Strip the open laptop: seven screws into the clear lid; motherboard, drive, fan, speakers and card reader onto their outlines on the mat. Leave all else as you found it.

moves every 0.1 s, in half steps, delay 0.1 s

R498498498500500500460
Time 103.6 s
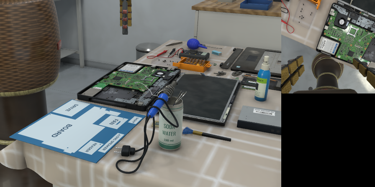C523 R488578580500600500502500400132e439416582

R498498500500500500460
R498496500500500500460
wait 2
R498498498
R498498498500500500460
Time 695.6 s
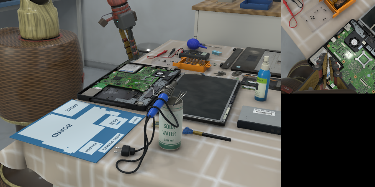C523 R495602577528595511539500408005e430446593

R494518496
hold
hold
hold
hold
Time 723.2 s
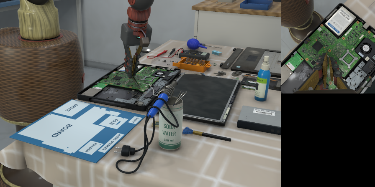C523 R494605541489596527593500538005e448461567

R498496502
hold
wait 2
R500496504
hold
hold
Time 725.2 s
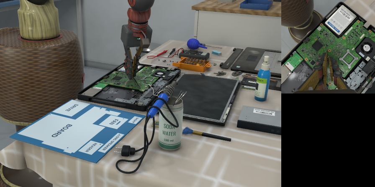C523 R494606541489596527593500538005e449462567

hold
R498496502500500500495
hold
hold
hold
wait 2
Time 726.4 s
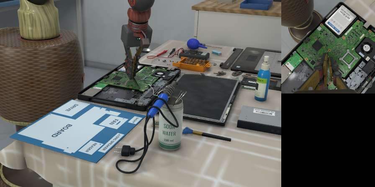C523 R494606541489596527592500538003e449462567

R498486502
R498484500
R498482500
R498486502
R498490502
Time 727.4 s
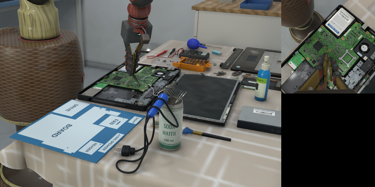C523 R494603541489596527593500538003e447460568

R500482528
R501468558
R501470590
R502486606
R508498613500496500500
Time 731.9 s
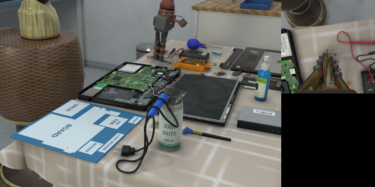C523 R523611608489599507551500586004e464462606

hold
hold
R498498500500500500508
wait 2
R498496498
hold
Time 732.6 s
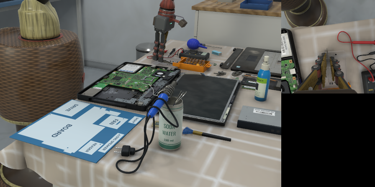C523 R523611608489599507551500586012e464462606

R498496498500500500495
hold
hold
hold
hold
hold
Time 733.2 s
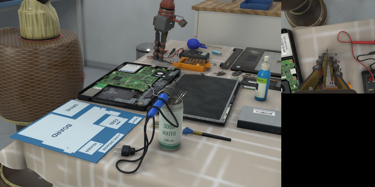C523 R523611607488599507551500586005e464462606

hold
R496478502
R490458501502502500500
R476436495502518502500
R457434482502538504500
R442454459504568504500
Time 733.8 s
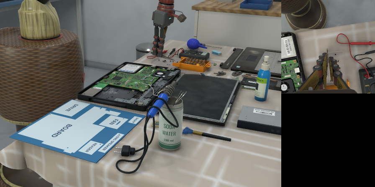C523 R520603607488599508558500581005e456455605

R429482438508594506500
R424500428510608509500
R426500428512610507500
R424500430510610503500
R426500430510608501500e440480463
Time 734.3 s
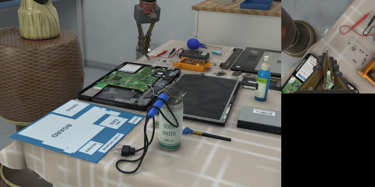C523 R502600592498597523599500510005e440449594

R433502436508594500500e448484471
R447506447506576500500e461490478
R466516466502548500500e483502483
R481520481500522500500e503508486
R492514494498506502500e511508491
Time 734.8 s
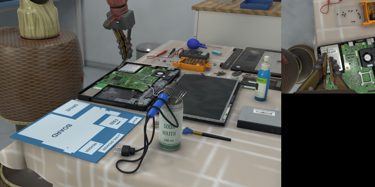C523 R489601579516595526585500448005e431447589

Re506504496
R498498502
hold
hold
hold
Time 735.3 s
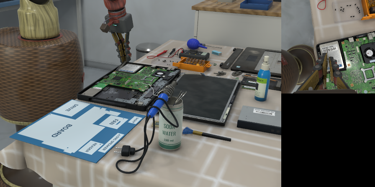C523 R488604578515596524584500445005e432448589

hold
R500496502
hold
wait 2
R492500500500490498500
R486504499500482498500
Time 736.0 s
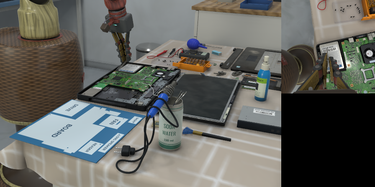C523 R489604579515596524584500446005e432448589

R488506499
R494506500500494500500
R498504500
R498502500
hold
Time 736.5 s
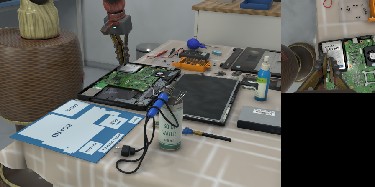C523 R487606578514596526588500453005e433449587

hold
hold
hold
R498496502500500500495
hold
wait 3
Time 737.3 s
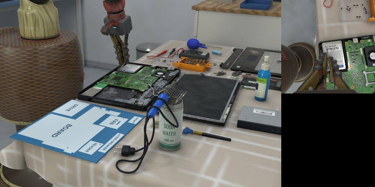C523 R487606578514596526588500453004e433449587

hold
hold
hold
hold
R500494500
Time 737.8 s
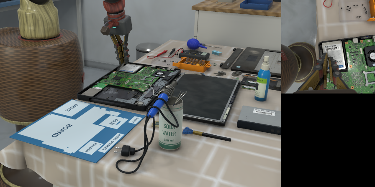C523 R487606578514596526588500453003e433449587

R500492500
R498488500
R498486502
R498484502
R498486502
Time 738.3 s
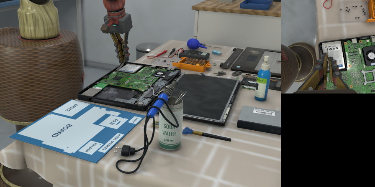C523 R487603578514596526588500453003e432448588

R498490500
R498494500
hold
hold
R517484517498480500500
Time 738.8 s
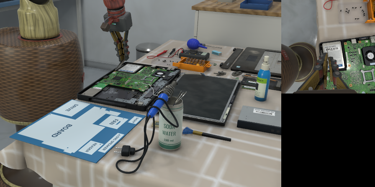C523 R487602578514596526588500453003e431447589

R538472536494456502500
R561476555490432503500
R572492566488420501500
R578500570488412499500
R580500573488410495500
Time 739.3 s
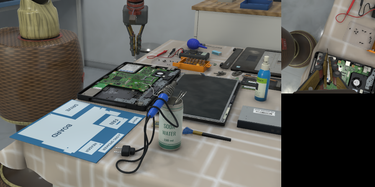C523 R502599591498598520600501509003e442449596

R578498572488410493500
R576502570490414491500
R569508562492422492500
R559520551494436492500
R534534530498460494500
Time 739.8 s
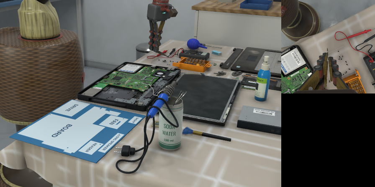C523 R521602608492599506570501572003e456455607

R511546511500484496500
R498542498
R498530496
R498514498
R498504498500500500500
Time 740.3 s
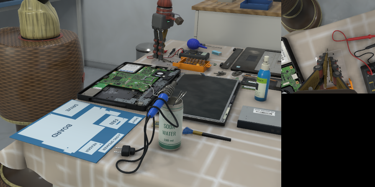C523 R523611609493600506564500577003e462460607

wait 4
R498498498
hold
hold
R498498498500500500510
hold
hold
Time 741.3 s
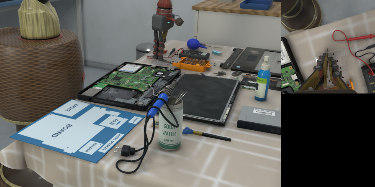C523 R523611609493600506564500577004e462461607

hold
hold
hold
R498498498502500502500
R500498498504500504500
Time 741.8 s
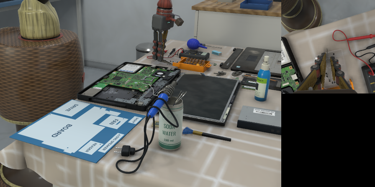C523 R523611609493600506564500577013e462461607

R502498498506500506495
R500498498
hold
hold
hold
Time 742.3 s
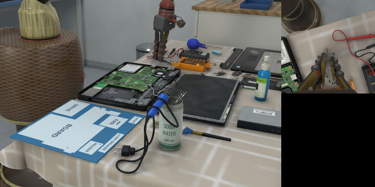C523 R523611609490599509564500577009e464462606

hold
hold
hold
R498498498500500500506
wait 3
R498496500
hold
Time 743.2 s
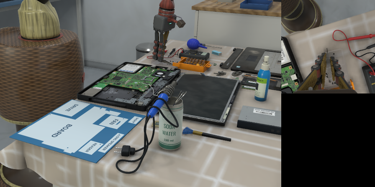C523 R523611609490599509564500577012e464462606

R498496500500500500495
hold
hold
hold
hold
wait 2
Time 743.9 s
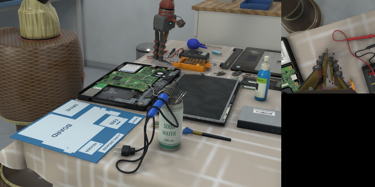C523 R523611609490599509564500577004e464462606

hold
R500498498500500498508
hold
hold
hold
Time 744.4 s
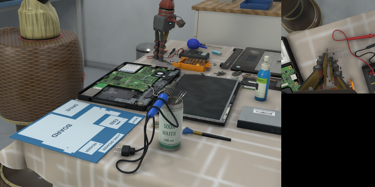C523 R523611609490599509564500577004e464462606

hold
hold
R498496500500500500495
hold
hold
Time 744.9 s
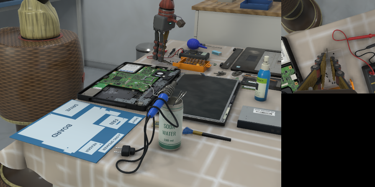C523 R523611609490599509564500577012e464462606

hold
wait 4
R498498500500500500507
hold
hold
hold
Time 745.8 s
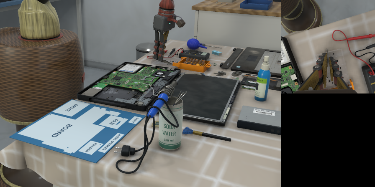C523 R523611609490599508564500577005e464462606

hold
hold
R498498498502500500495
hold
R498496498500500500500
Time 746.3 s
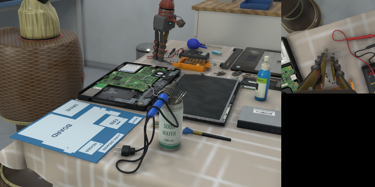C523 R523611609490599509564500577012e464462606

hold
hold
R498498500
hold
hold
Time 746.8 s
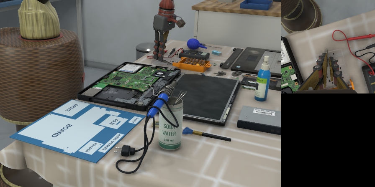C523 R523611609490599509564500577005e464462606

R494478500
R492458500500502500500
R491436489500512500500
R490434471502524502500
R498452436504544504500
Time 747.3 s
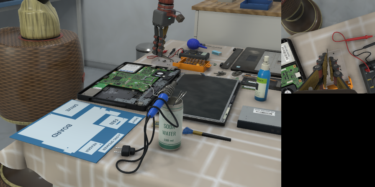C523 R522605608490599509566500575005e459458606

R505480404506560504500
R510500386508570504500
R510502384508570504500
R510500388506570504500
R510498388506570502500
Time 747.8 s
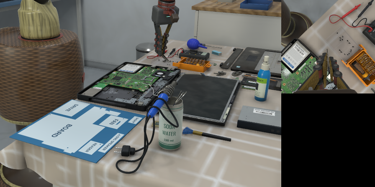C523 R523599583495598520596499528005e457457590

R510498390506570500500
R512498389504570500500
R512498389504570498500
R512500392504570498500
R507500402504562498500
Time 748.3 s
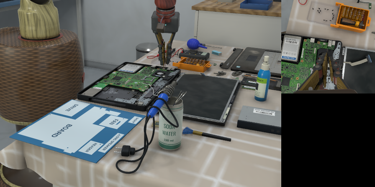C523 R526600557507597525596500473005e455460577

R506502420502552498500
R501512448502532498500
R497518474500516498500
R496514492
hold
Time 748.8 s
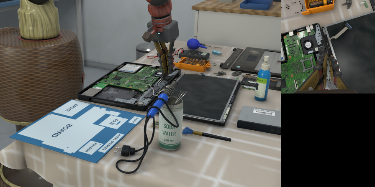C523 R527603539518595524579501439005e454464567

hold
R498496502
hold
hold
hold
R498496504
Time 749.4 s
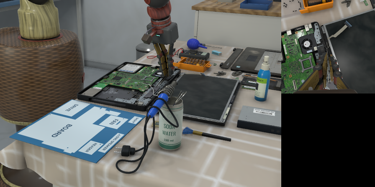C523 R527603539518596523579500438005e454464567

hold
hold
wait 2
R500498502
R500500502
hold
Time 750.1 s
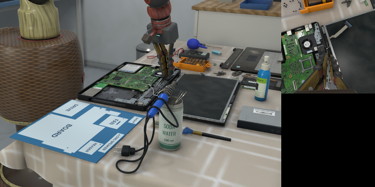C523 R527604539518596523579500438005e454464567

R496500500
R494498498
R494498498
hold
hold
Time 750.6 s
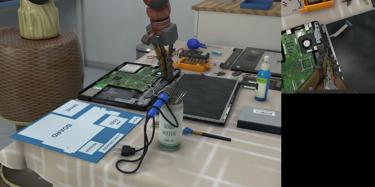C523 R526604539518596523579500438005e454464567

hold
R500496502500500500495
hold
hold
hold
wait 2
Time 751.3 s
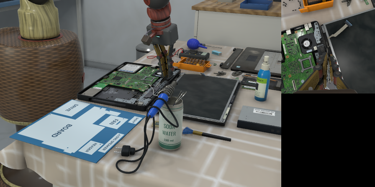C523 R526604539518596524579500438004e454464567

hold
hold
R498494502
R496492502
R496488502
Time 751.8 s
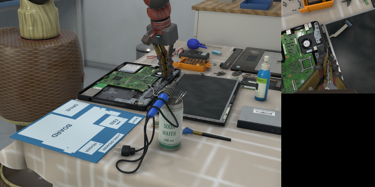C523 R526604539518596524579500438003e454464567

R498486502
R500484502
R498484502
R498484502
hold
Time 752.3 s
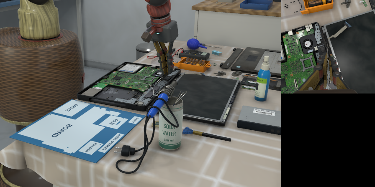C523 R526601539518596523579500438003e453463568

hold
hold
R494488536496474500500
R490482574494446502500
R488484606492424504500
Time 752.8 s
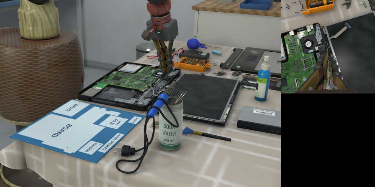C523 R526600541517596524582500443003e453462569

R485494617492414504500
R485498621492408502500
R483498623492408500500
R483498623492408500500
R485498621492408498500
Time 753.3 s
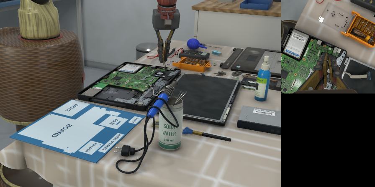C523 R523599572496598519598500521003e456458589

R485500621492408496500
R487500621494410494500
R486504615496412492500
R488510604498422494500
R490530568500448496500
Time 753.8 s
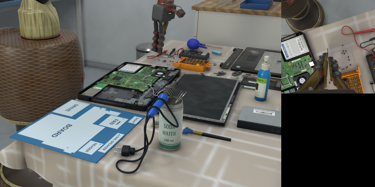C523 R521600603490599505553501585003e456456606

R496548532500474498500
R498552506
R498538498
R498516498
hold
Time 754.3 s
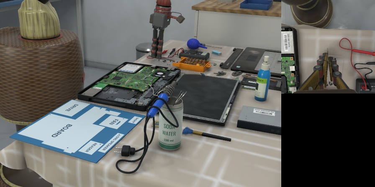C523 R520610610490599503537501593003e461460609

hold
hold
hold
R498500498500500500510
hold
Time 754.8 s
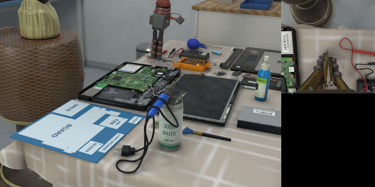C523 R520611610490599503537501593003e461461609

hold
hold
hold
hold
hold
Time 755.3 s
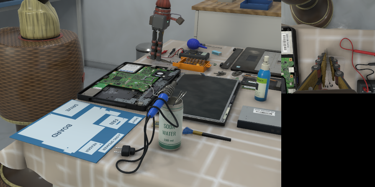C523 R520611610490599503537501593013e461461609

R500498500502500502500
R502498500506500508494
R502498498
R502498498
R498498498500500500500
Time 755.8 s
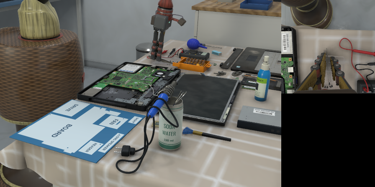C523 R521611610486599506537500593012e463462608

hold
hold
hold
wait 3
R498496496
Re518500497
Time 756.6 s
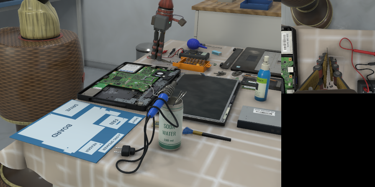C523 R521611609486599505537500593004e463462608

hold
R498498498
hold
hold
R498498500500500500508
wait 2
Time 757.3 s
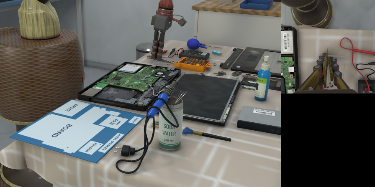C523 R521611609486599505537500593004e464462608

R498496498
hold
hold
R498498500500500500495
hold
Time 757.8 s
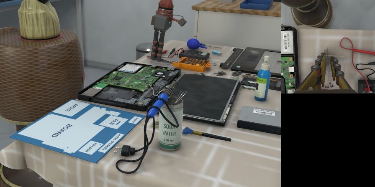C523 R521611609486599505537500593012e464462608

hold
hold
hold
hold
R496478500
R492456498500502500500
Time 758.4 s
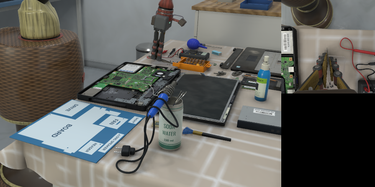C523 R521611609486599505537500593005e464462608

R489436485500512502500
R486434467502526504500
R496454434504546506500
R507480404506562506500
R514500389508572508500
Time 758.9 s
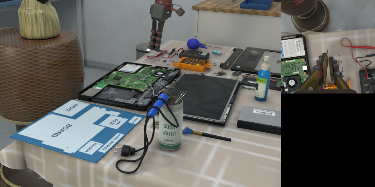C523 R519598600485598510557500582005e457456600

R514502387508572508500
R512500389508572506500
R510498392506570504500
R509500404506564502500
R510504420504552502500
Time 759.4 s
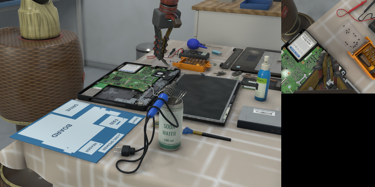C523 R522599572491596526595500532005e458460582

R507514448502532500500
R504520472500514500500
R498514492
hold
R498496502498500500500
